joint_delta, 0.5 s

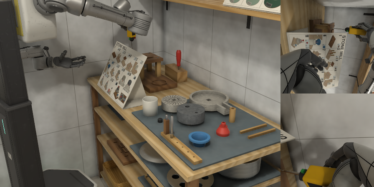R joints 60 35 -67 108 32 -51 -13, 689 37 1126, 70 -3 -71, 0 100 -4, 36, tips 14 23 134, 25 74 135, 7 75 135, -11 74 131. L joints -41 13 -15 132 102 -39 40, 296 63 1035, 20 -85 49, -84 11 53, 104, tips 9 10 133, 25 -112 135, 6 -113 135, -11 -113 131. Torso joints 888. Base. Camera -582 -1577 1520, 59 72 -37, 76 -65 -3

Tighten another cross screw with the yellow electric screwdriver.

R491496497492490508498485t506546481i497475491m499488496r501493498 L500500500499501499499500t500500500i500500500m500500500 B500500500
